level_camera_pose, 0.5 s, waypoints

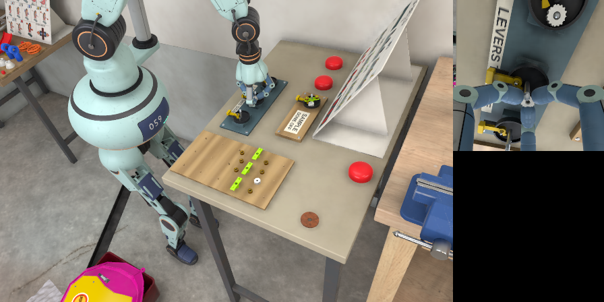R -23 720 884, 0 100 0, 71 0 -71, 12, tips 0 -15 131, 12 6 131, -12 7 132. Base. Camera 744, -11 72 68, 99 16 0
R494680471500600500571500429012t500500500i500500500m500500500 B500500500

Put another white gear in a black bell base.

R494681471500600500571500429000t500502499i497498498m502498499
